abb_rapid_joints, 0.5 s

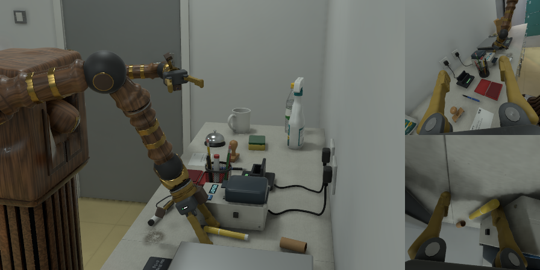R joints 111 -10 22 90 65 26 -57, 556 -54 17, 51 0 -86, 0 100 0, 85. L joints 126 114 58 98 -19 -67 91, 367 463 286, 57 -81 -8, -82 -57 -6, 100. Torso joints 505. Camera 776 -1144 655, -20 93 -32, 98 21 -1
T_ROB_R: MoveAbsJ [110.7,-10.3,22.1,90.0,64.9,26.2,-56.7], vmax, fine, tool0;
T_ROB_R: g_MoveTo 85.2;
T_ROB_L: MoveAbsJ [125.6,113.9,58.0,98.4,-19.3,-67.0,91.2], vmax, fine, tool0;
T_ROB_L: g_MoveTo 100.0;
Set_torso [505.2];

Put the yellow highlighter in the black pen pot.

T_ROB_R: MoveAbsJ [110.4,-10.3,22.1,89.6,64.7,26.1,-56.8], vmax, fine, tool0;
T_ROB_R: g_MoveTo 36.6;
T_ROB_L: MoveAbsJ [125.7,113.6,57.7,98.2,-19.1,-66.9,91.0], vmax, fine, tool0;
